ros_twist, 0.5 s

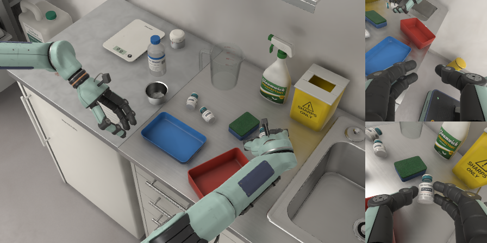R 932 -287 83, 60 39 -70, 68 -71 18, 28, tips 0 -27 176, 15 23 178, -15 25 178. L 643 44 180, 5 -79 -62, -83 -37 41, 38, tips 0 31 177, 15 -30 178, -15 -30 178. Camera 150 -604 1202, 47 40 -78, 63 -78 -2

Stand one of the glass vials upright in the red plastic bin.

right_twist: {linear: {x: -0.184, y: 0.141, z: 0.093}, angular: {x: 0.31, y: 0.15, z: 0.78}}
right_gripper: {position: 0.013}
right_thumb: {thumb_x: 0.000, thumb_y: 0.007, thumb_z: -0.003}
right_index: {index_x: 0.000, index_y: -0.002, index_z: -0.001}
right_middle: {middle_x: 0.000, middle_y: -0.003, middle_z: -0.001}
left_twist: {linear: {x: 0.077, y: -0.063, z: -0.037}, angular: {x: -0.48, y: -0.52, z: -0.27}}
left_gripper: {position: 0.039}
left_thumb: {thumb_x: 0.000, thumb_y: 0.000, thumb_z: 0.000}
left_index: {index_x: 0.000, index_y: 0.000, index_z: 0.000}
left_middle: {middle_x: 0.000, middle_y: 0.000, middle_z: 0.000}
